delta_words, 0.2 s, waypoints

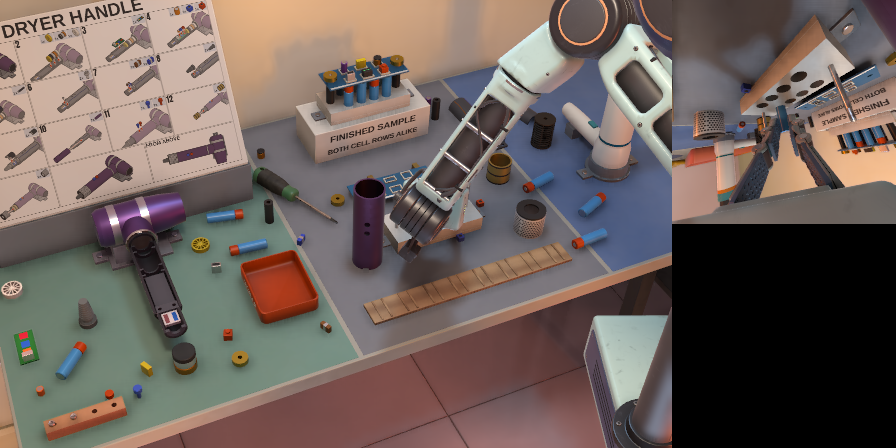R 186 1058 1204, 24 56 79, -96 0 29, 16. Base. Camera 1125, 0 68 73, 100 0 0

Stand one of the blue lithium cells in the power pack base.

R down 2 tipaway 0 close 16
